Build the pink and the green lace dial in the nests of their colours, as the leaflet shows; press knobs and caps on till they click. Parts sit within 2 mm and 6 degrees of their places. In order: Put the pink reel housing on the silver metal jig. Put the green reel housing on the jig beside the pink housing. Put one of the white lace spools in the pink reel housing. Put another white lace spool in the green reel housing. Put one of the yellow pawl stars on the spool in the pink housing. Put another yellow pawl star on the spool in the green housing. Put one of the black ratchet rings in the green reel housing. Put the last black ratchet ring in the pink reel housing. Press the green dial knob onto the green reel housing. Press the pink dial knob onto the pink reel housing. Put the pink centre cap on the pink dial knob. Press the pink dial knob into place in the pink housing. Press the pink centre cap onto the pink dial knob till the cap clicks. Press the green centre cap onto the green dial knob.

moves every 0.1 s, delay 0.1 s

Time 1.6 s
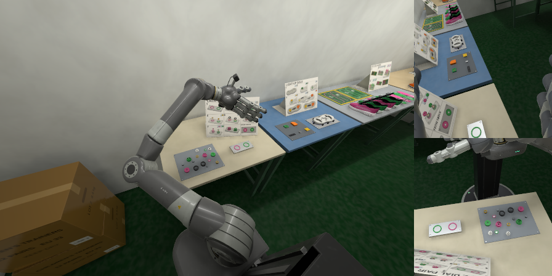C544 R555585403594529516510522403152t500408676i530590678m500590678r470590678e435618329

hold
Ri500503499r500503499
Ri500513494r500513494
Ri500520490r500520490
Ri500528482r500528482
Ri500522485r500522485
Ri500515489r500515489
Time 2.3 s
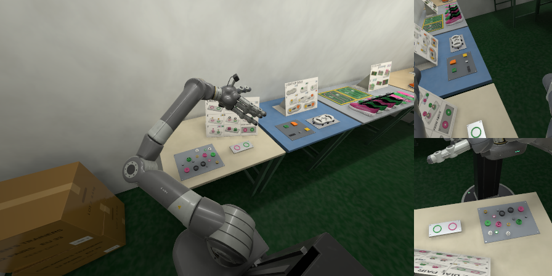C544 R555585403594529516510522403152t500407676i530617663m500590678r470617663e435618329

Ri500508494r500508494
hold
Rt500501500m500499500
R498501500499497501500t500509500m500491500
R495503500496494502500t500512500m500488500
R492505499494490504500t500511500m500489500
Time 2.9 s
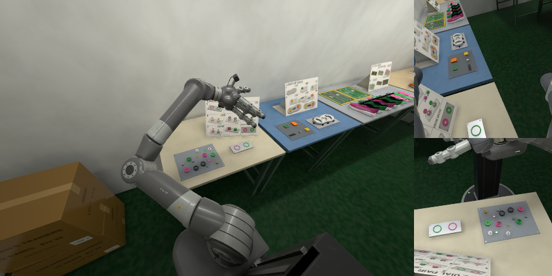C544 R554585403594530518512520403149t500412677i530625657m500585679r470625657e435617328

R488508499492486505500t500509499m500490499
R484512499492484506500t500508499m500489499
R480515500492484506500t500507500m500489500
R476518500491485506500t500507500m500488500
R473522500491485506500t500507500m500488500
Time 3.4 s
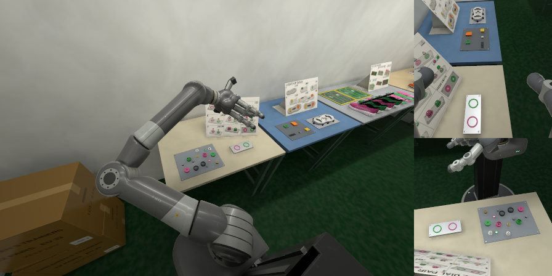C544 R544593404581545538540507409116t500426676i530625657m500566678r470625657e428601308

R471524501491485506500t500508500m500488500
R471526501491484506500t500508500m500488500
R471528501491484506500t500508500m500488499
R472529501491485507500t500509499m500488494
R472530501491485507500t500509500m500488489
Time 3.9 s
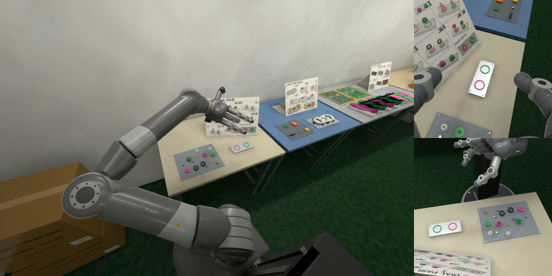C544 R529607405563559550563498422090t500436676i530625657m500549677r470625657e428590293

R474530502491484506500t500510500m500487484
R475531501491484506500t500510500m500489487
R476532502491485507500t500510499m500490492
R477534502491485507500t500511493m500491498
R478534501491484506500t500512488m500495500
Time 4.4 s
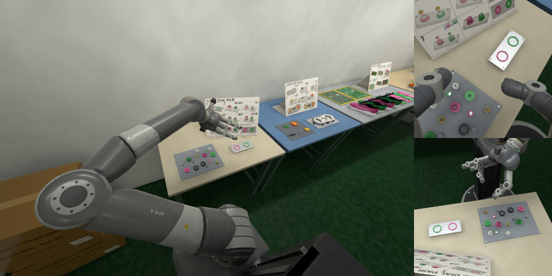C544 R512628406538576554585495448055t500451675i530625657m500529660r470625657e437569283

R480535501491484506500t500512484m500496500
R482536501491485507500t500512487e533461511
R484537502491485507500t500510492
R486538502491484506500t500507497
R487538502494488505500t500506500
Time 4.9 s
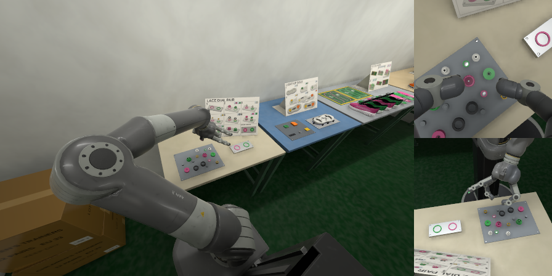C544 R502647406515586548596498474035t500468657i530625657m500525660r470625657e450554288

R488538501t500495504i500499501m500497499r500499501
R490538500495499502500t500503501i500499500m500499500r500499500
R492538501488500502500i500499500r500499500
R496535504484501503500i500501499m500501500r500501499
R498530503483501504500m500501500
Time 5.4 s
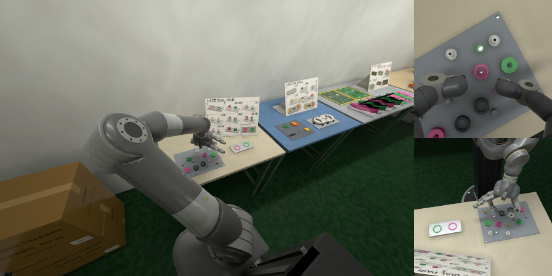C544 R496668407507594535598499481030t500471659i530623658m500524660r470623658e455553303

R499524501482500504500
R500519502482500504500
R500515502485500503500
R501510501489500503500
R501505500493500502500
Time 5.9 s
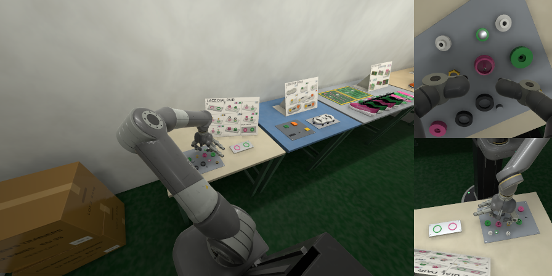C544 R496680407501600503598500480029t500472658i530625656m500525660r470625656e458564327

hold
hold
hold
hold
R502506501
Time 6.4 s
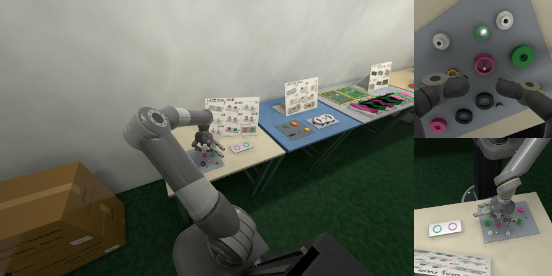C544 R496681407500600500598500480029t500472658i530625656m500525660r470625656e458565329

R503513501
R503516501
R502516500
R501514500
R500511500
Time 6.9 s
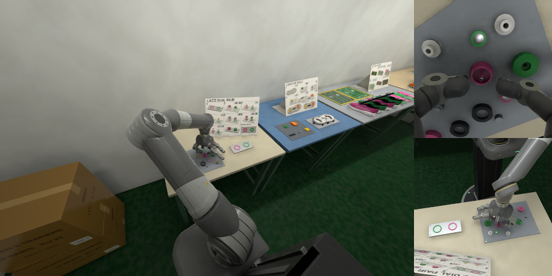C544 R497689408500600500598500480029t500472658i530625656m500525660r470625656e458569333

R500507500
R500503500
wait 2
Rt500504499m500496500
Rm500495500
Rt500504500
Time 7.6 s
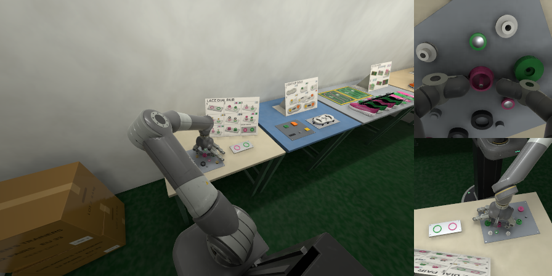C544 R497691408500600500598500480026t500474658i530625656m500523660r470625656e458570333

Rt500503500m500495500
Rt500503500m500495500
Rt500499500i500499501m500499500r500499501
Rt500500499i500496504m500498499r500496504
R500496500i500494505r500494505
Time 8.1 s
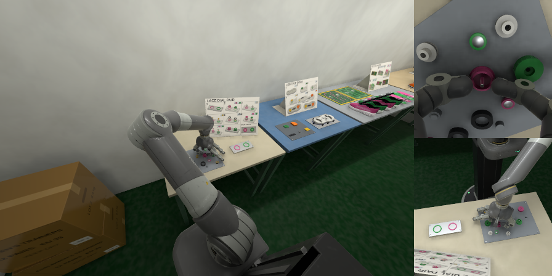C544 R497691408500600500598500480020t500476659i530625657m500520661r470625657e458570333

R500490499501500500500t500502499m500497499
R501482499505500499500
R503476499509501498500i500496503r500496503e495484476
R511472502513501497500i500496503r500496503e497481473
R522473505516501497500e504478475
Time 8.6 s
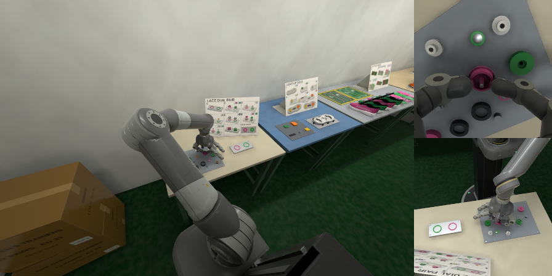C544 R498682408502599510598500480021t500476658i530618663m500519661r470618663e457562324

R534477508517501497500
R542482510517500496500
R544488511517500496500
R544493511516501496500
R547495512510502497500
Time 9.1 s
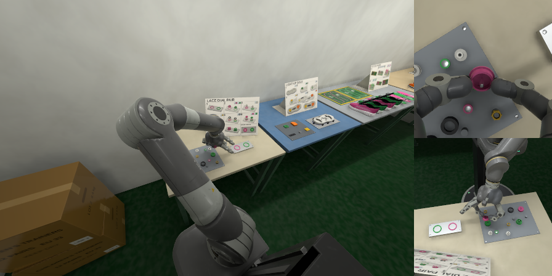C544 R519671414508591541598501479020t500476658i530615664m500519661r470615664e470549320

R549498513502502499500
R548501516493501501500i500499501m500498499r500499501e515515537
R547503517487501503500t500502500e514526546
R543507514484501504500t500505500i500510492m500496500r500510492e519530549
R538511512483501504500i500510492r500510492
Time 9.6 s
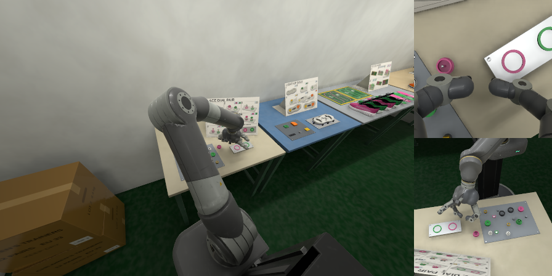C544 R545671421508594533597500477016t500478658i530615665m500517659r470615665e481558341

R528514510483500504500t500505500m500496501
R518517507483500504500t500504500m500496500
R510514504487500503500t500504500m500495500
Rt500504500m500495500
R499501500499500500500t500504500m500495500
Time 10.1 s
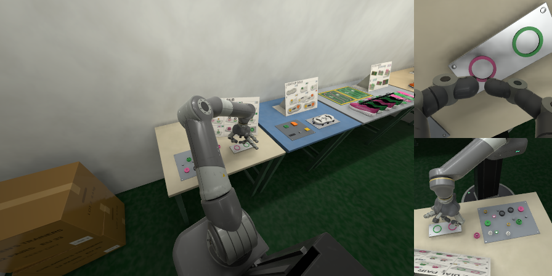C544 R557679425501600505597500476003t500484658i530625657m500510660r470625657e491572357

R499499499t500504500m500497500
R500500500t500504500
Rt500498500m500506500
R499498499504506499500t500489500m500514500
R498495499508511498500t500485501m500516500
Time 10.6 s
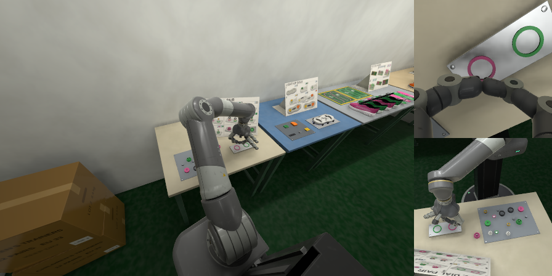C544 R557679425502600505597500475000t500487658i530625657m500510660r470625657e490571356

R496492499512510496500
R495490499515508495500t500493500m500507500
R491489499516507494500
R487489499516507493500t500499499
R482491500516507492500
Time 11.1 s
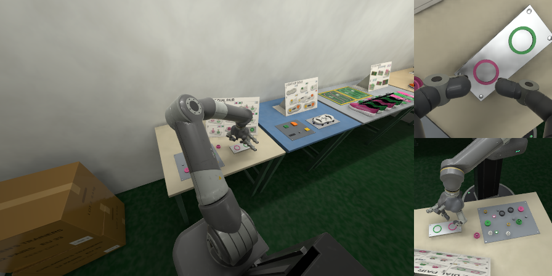C544 R553674425512595530591501458028t500473658i530625657m500525660r470625657e477563344

R478492501515507492500
R475494501509511494500
R471497503504516497500
R467501505501517498500
R467503505499517499500
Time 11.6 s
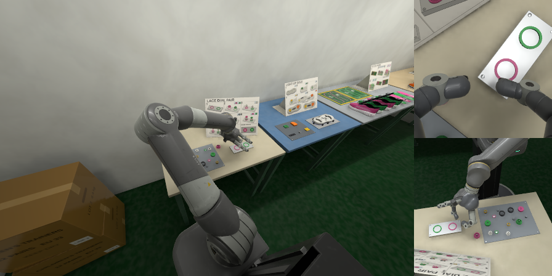C544 R542671426528586542582501442029t500473658i530625657m500525660r470625657e460567334

R470506505498517502500
R473510505496517504500
R479513504492513508500
R484515503489508512500
R491515503489504515500
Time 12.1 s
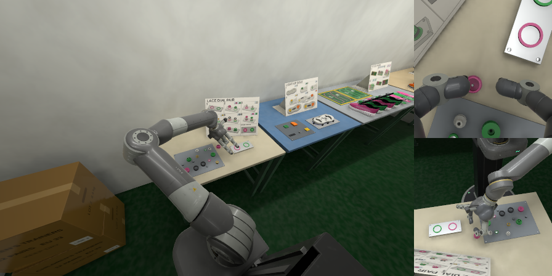C544 R526675428534590526560500420029t500473658i530625657m500525660r470625657e446587333

R496515503490501515500
R499512502490499515500
R501510502490499515500
R502507502492499513500
R501505501494500510500
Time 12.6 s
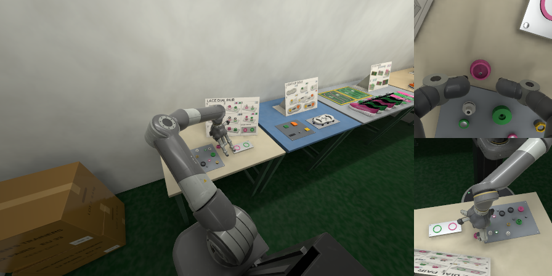C544 R523683429507600504557499418029t500473658i530625657m500525660r470625657e466582350

R500502500497500506500
hold
hold
hold
R501505501
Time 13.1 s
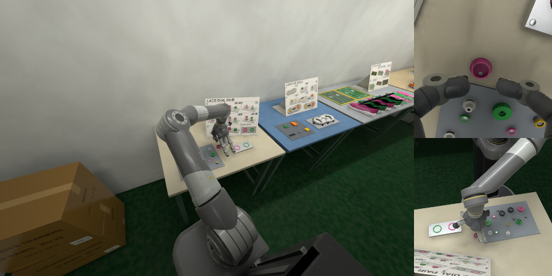C544 R523684429500600500557500418029t500473658i530625657m500525660r470625657e469582352

R501511501
R500514501
R500513501
R500509500
R500506500e498506502
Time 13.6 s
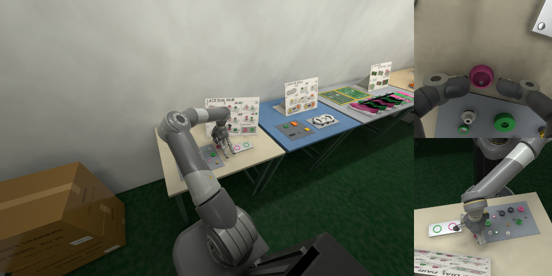C544 R523690429500600500557500418029t500473658i530625657m500525660r470625657e469585354

hold
hold
hold
R500502499
R499504498
R498503498
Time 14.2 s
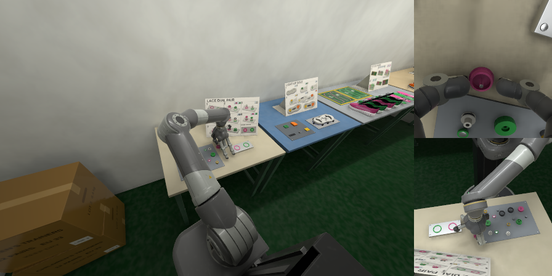C544 R523692429500600500557500418029t500473658i530625657m500525660r470625657e469586354

R499501499
hold
hold
Rt500506500m500495500
hold
Rm500495500
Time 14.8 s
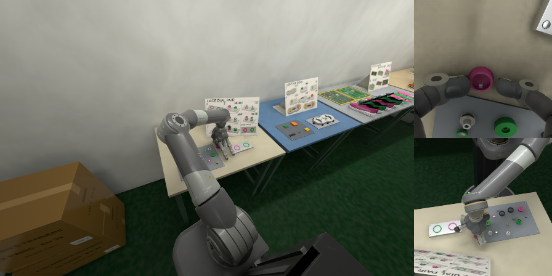C544 R522692429500600500557500418023t500476658i530625657m500522660r470625657e468586354

Rt500503500m500495500
Rt500499499i500499500m500497498r500499500
Ri500497502m500497498r500497502
R500499500i500496503r500496503
R500497500i500494505m500499499r500494505
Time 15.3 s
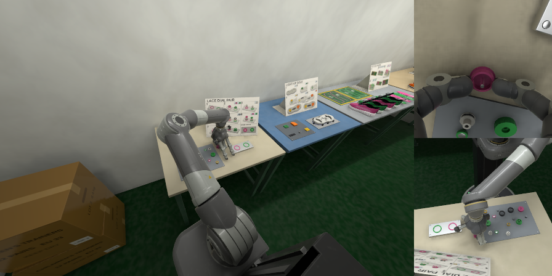C544 R522692429500600500557500418021t500476658i530622659m500520660r470622659e468586354

R500493500t500502500m500498500
R500489500i500495504r500495504
R500486500501497498500i500496503
R500483499504492495500t500502499r500497502
R501481498507490491500
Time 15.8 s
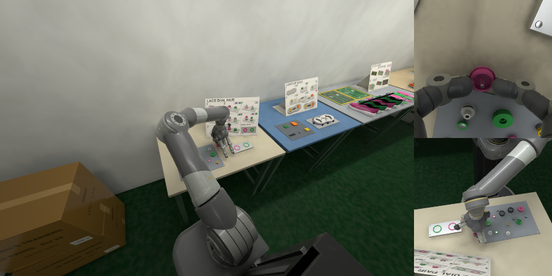C544 R522686428503600503562500421021t500476658i530615664m500520660r470616664e466582350

R504478498510492488500
R509478497511494487500
R515478496512495487500
R522481496513495487500
R527485496513495487500e485496480
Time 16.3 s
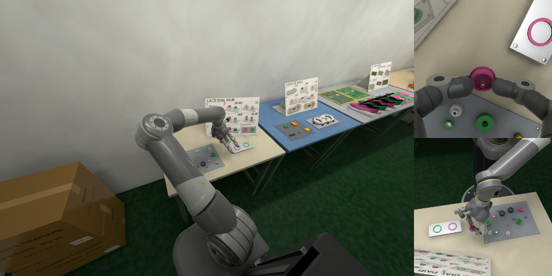C544 R528675428522595524571501430021t500477658i530615665m500520661r470614665e457577339

R530490495510492489500e498489488
R532494495506488494500e519474498
R534499495502486498500e537467508
R533503496498486501500
R528506498494488504500
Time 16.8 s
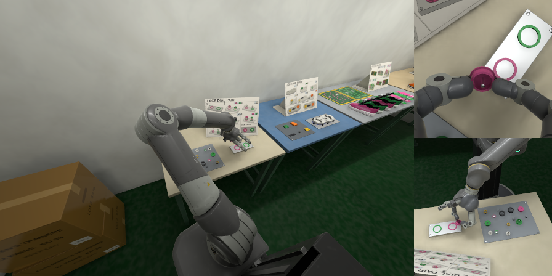C544 R546671425526588540584499446021t500477658i530615665m500520661r470614665e463566335

R523508499489492507500
R519511499485494508500
R514512500484494508500
R509513501484494507500
R505512501484495507500
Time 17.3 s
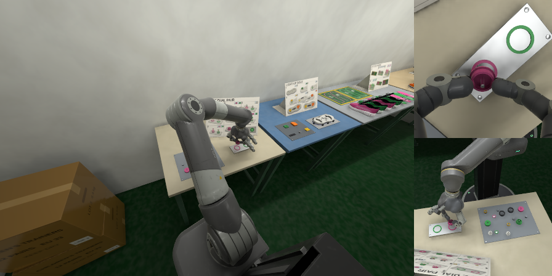C544 R556677425509597521592500460021t500477658i530615665m500520661r470614665e483565349

R502509501485496506500
R501506501489497505500
R500504501493498503500
hold
hold
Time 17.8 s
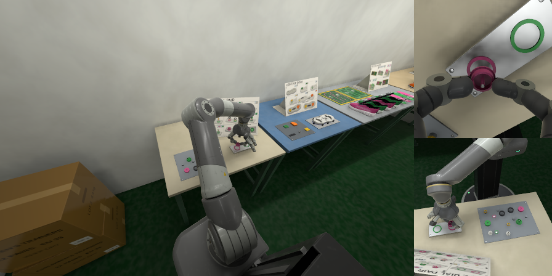C544 R557681425500600500594500466021t500477658i530615665m500520661r470614665e493574359

hold
hold
R499506498
R498512497
R499514498
R500513499
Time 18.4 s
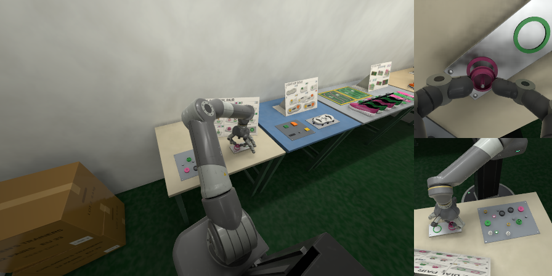C544 R556685424500600500594500466021t500477658i530615665m500520661r470614665e493575360

R500510499
R500507500
hold
R500501500
hold
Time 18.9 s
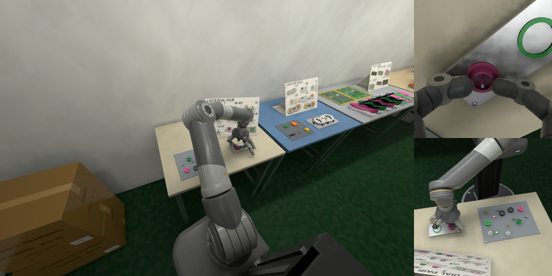C544 R556689424500600500594500466021t500477658i530615665m500520661r470614665e493577361

hold
Rt500501500m500498499
Rt500500499m500499500
Rt500498500m500502500
Rt500497500m500503500
Rt500496500m500505500
Rt500497500i500504497r500504497
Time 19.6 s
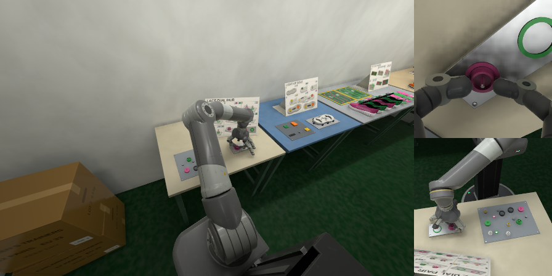C544 R556689424500600500594500466025t500474658i530615665m500523661r470614665e493577361

Ri500507495r500507495
Ri500508494r500508494
Ri500506495r500506495
R500499500i500503497r500504497
R500496500
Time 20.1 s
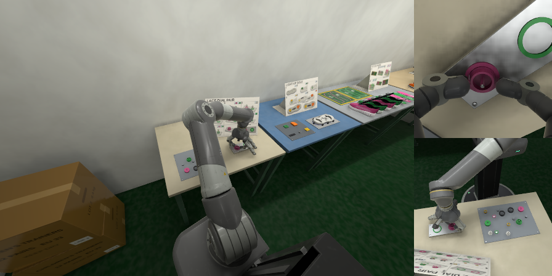C544 R556689424500600500594500466030t500472657i530623658m500525661r470623658e493577361

R500492500
R499487499502497500500i500501499
R498481499507491498500
R491477497512489497500
R480478492515491496500e481465465
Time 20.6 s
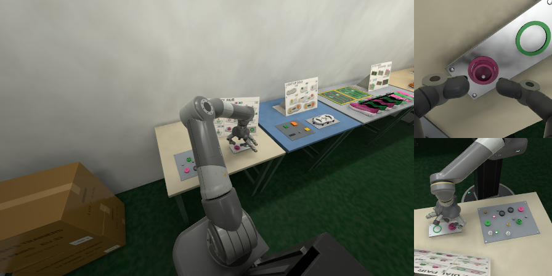C544 R554680423502599510597501476030t500472658i530624657m500525661r470624657e491567354

R470481489516493496500e477463458
R462484487517494497500r500500499e482461453
R460488486516495497500e491463452
R461493486515495498500r500501499e501467456
R463495487513494499500e510471462
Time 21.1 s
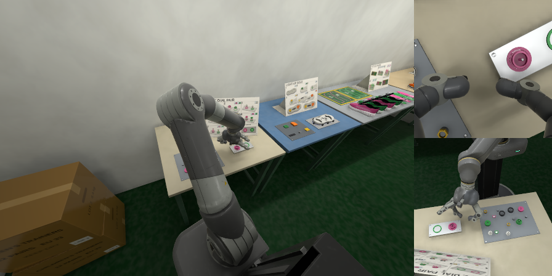C544 R536673418505592539599500487030t500472658i530624657m500525661r470624657e484550334

R461496487507490499500
R457496487502486500500
R455497488500483500500
R455499487499482500500
R456501487499483501500
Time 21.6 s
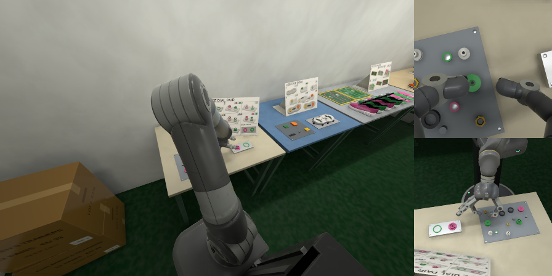C544 R510670410493588547599499516030t500472658i530624657m500525661r470625657e488538315

R455502487499483501500
R455503487499483500500
R456505488498484500500
R460507490494488499500
R465507491490493496500
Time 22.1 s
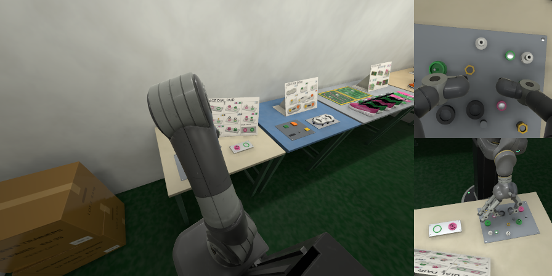C544 R486673403481590539590500544030t500472658i530624657m500525661r470625657e486537312

R467508492487494494500e458518499
R468512493485494493500
R473515495485494491500
R483517498485494490500
R490516499486495492500
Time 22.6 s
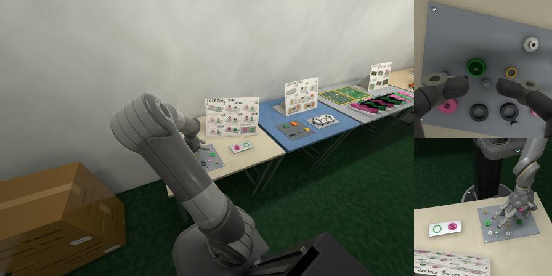C544 R471679399492599514585500553030t500472658i530624657m500525661r470625657e468547312

R496512501489497494500
R500507501493499496500
R500503500
hold
hold
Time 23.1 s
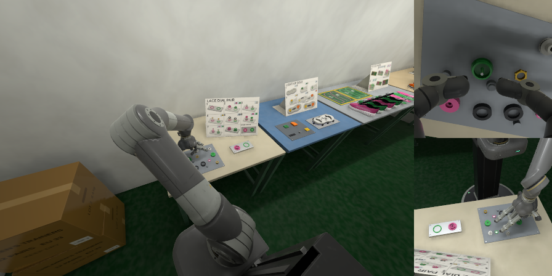C544 R470684399500600500583500556030t500472658i530624657m500525661r470625657e459557319

R500506500
R500512500
R500514500
R500512500
R500509499
R500506500
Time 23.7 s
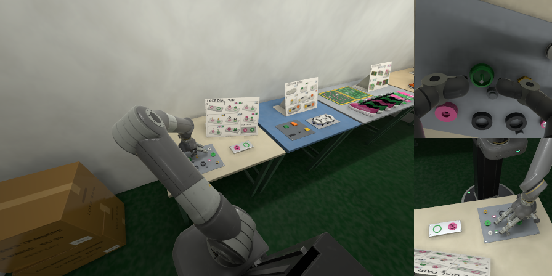C544 R470690399500600500583501556030t500472658i530624657m500525661r470625657e457560322

R500503500
hold
hold
hold
Rt500505500m500494499
hold
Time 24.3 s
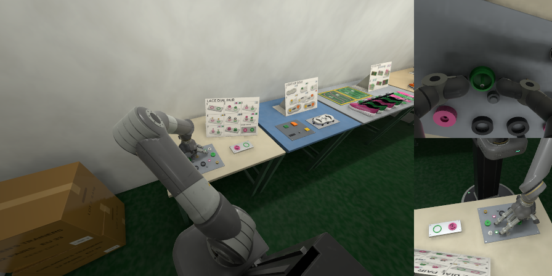C544 R470691399500600500583501556030t500472658i530624657m500525661r470625657e457561322

hold
Rt500503500m500495500
Rt500498500m500499500
Rt500499499i500497503m500498499r500496503
R500497500t500501499i500494505m500497498r500494505
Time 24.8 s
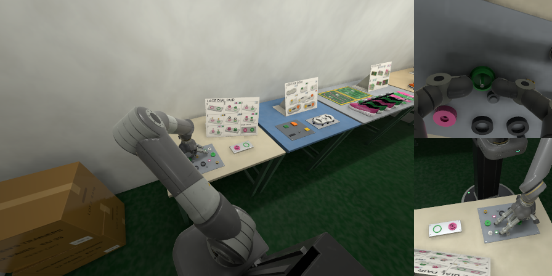C544 R470691399500600500583500556021t500476658i530624657m500520660r470625657e457561322

R501492500i500493506m500497499r500493506
R502484500502502501500i500494505r500494505
R505478501506506503500i500496503
R514475503510507506500i500497502r500497502
R528475506513505508500
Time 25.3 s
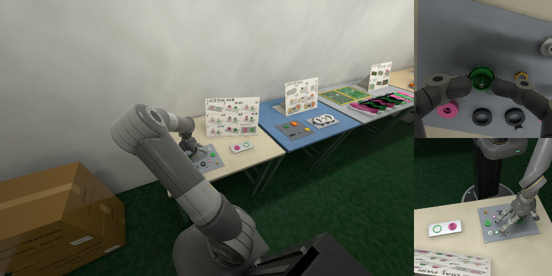C544 R472683399496600506586500551021t500475658i530616664m500519660r470616664e463552317

R541479510515504508500
R547484512515504508500e548472499
R549488513515505508500e550477503
R550490513515505507500e548483506
R551492514512507505500
